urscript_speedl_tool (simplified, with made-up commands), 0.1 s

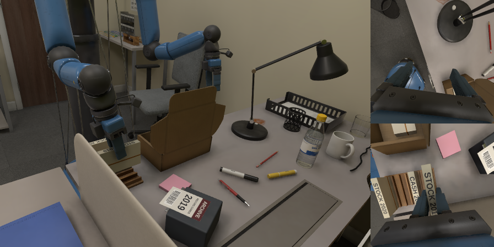R -153 435 622, 22 97 6, 64 -10 -76, 22. L 164 378 1123, 15 98 -9, 22 -12 -97, 94. Base. Camera 566, 4 46 89, 100 -10 0

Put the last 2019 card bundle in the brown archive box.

right: speedl(in_tool([0.162, -0.044, -0.108, -0.13, -0.04, -0.07]), a=5)
right: rq_move(254)
left: speedl(in_tool([0.000, 0.000, 0.000, 0.00, 0.00, 0.00]), a=5)
left: rq_move(0)
set_base([0.000, 0.000, 0.00])
